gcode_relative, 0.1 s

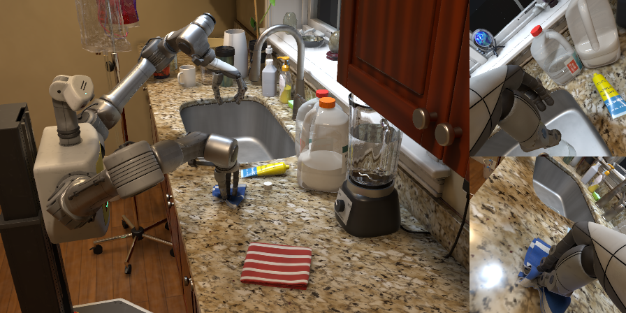R 488 -157 932, 2 3 -100, 34 94 3, 0, tips 17 40 134, 26 54 136, 10 55 136, -11 52 132. L 563 101 1133, 2 0 -100, -100 6 -2, 40, tips 14 -23 134, 25 -79 135, 6 -79 135, -11 -79 131. Camera 236 -1498 1730, 19 88 -44, 97 -22 -3

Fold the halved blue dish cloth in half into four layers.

T1 G91 G1 X0.7 Y1.3 Z6.0
T1 M100 (index) -0.9 -0.5 -0.9
T2 G91 G1 X0.0 Y0.0 Z0.0 A0.0 B0.0 C0.0 S40.7
